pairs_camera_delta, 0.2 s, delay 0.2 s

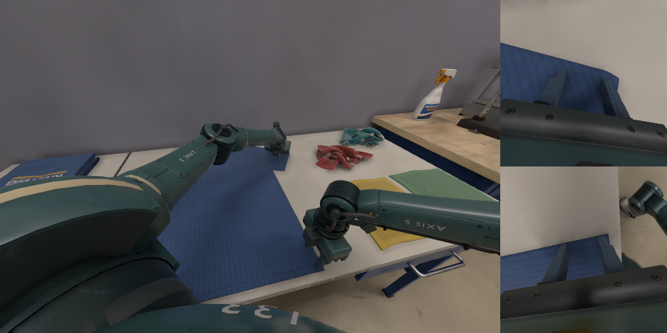R 171 231 443, -1 80 60, 21 59 -78, 44. L 142 -77 844, 19 17 97, 96 17 -22, 53. Base. Head 37 37. Camera 1286, 0 -80 -60

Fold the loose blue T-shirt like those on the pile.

R: position x=+0 y=+2 z=+4 grip=-15 | L: position x=-3 y=+3 z=+5 rotation rx=-0.3 ry=-0.2 rz=+0.3 grip=-13 | base forward=+0 left=+0 turn_left=+0.0
